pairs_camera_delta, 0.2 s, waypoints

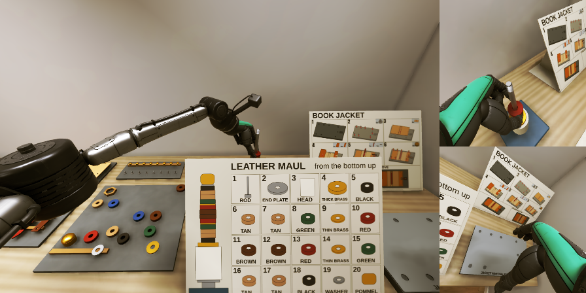R 448 89 269, 1 87 49, 33 -46 82, 96, tips 15 -12 123, 21 106 124, 4 106 125, -13 107 122, -28 104 102. L 118 16 565, 44 85 29, -35 46 -82, 19, tips 14 -24 124, 15 -70 126, 7 -45 63, -10 -43 56, -22 -42 51. Base. Camera 465, -1 -87 -49

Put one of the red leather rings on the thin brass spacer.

R: position x=+0 y=+0 z=+0 | L: position x=+0 y=+0 z=+0 grip=+2 thumb thumb_x=+0 thumb_y=+1 thumb_z=+0 index index_x=+0 index_y=-2 index_z=+0 middle middle_x=+0 middle_y=+0 middle_z=+0 ring ring_x=+0 ring_y=+1 ring_z=+0 little little_x=+0 little_y=+0 little_z=+0
